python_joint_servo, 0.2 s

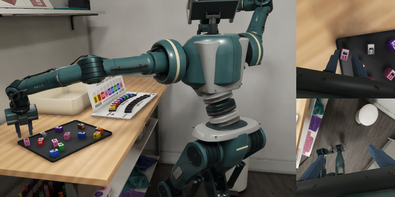R joints -21 137 33 98 -47 87 -150, 416 -296 1136, 0 0 -100, 0 -100 0, 110. L joints 72 104 -94 57 122 -63 -53, 247 767 877, 34 0 -94, 3 -100 1, 31. Torso joints 356. Base. Camera -886 775 1314, 85 -43 -29, -46 -89 -4
right.servo_j([-0.361, 2.389, 0.581, 1.719, -0.817, 1.526, -2.621])
right.gripper.move(0.110)
left.servo_j([1.256, 1.807, -1.632, 0.994, 2.129, -1.091, -0.926])
left.gripper.move(0.031)
torso.move(0.356)
base.move(0.000, 0.000, 0.000)

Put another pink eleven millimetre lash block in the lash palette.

left.servo_j([1.259, 1.802, -1.671, 0.989, 2.159, -1.069, -0.954])
